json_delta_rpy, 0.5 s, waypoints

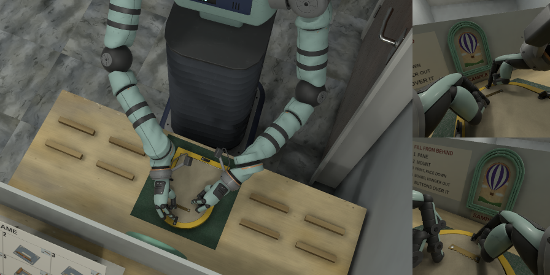R 628 32 29, 39 52 -76, 91 -14 38, 0, tips 18 37 68, 14 43 105, 5 37 62. L 575 77 27, 28 -61 -74, -92 6 -39, 0, tips 18 -36 68, 15 -35 102, 5 -37 63. Base. Camera 992 183 1577, -37 -8 -92, -28 96 3

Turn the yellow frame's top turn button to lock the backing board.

{"right": {"position": {"x": -66.4, "y": 1.5, "z": 26.3}, "rotation": {"roll": 0.1, "pitch": 0.1, "yaw": 0.5}, "thumb": {"thumb_x": 0.0, "thumb_y": 0.1, "thumb_z": 0.1}, "index": {"index_x": 1.4, "index_y": -5.7, "index_z": -2.2}, "middle": {"middle_x": 0.0, "middle_y": 0.0, "middle_z": -0.1}}, "left": {"position": {"x": -8.4, "y": 5.3, "z": 4.3}, "rotation": {"roll": 0.5, "pitch": 0.6, "yaw": 0.0}, "thumb": {"thumb_x": 0.2, "thumb_y": -1.3, "thumb_z": -0.6}, "index": {"index_x": -4.6, "index_y": -12.2, "index_z": 3.3}, "middle": {"middle_x": 0.0, "middle_y": 0.2, "middle_z": 0.1}}}
